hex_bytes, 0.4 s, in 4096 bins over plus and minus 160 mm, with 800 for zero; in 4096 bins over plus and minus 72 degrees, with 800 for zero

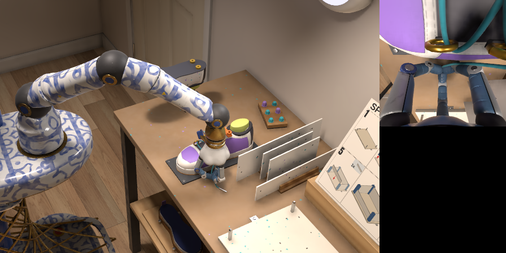R 97 1301 1288, 0 100 -1, 100 0 -3, 0, tips 0 -9 133, 7 4 134, -5 2 134. Base. Camera 1313, 1 65 76, 100 -2 0

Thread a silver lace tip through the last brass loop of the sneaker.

7FE8068007FE808801DAE80077181D8AC85E82274F860824800800800
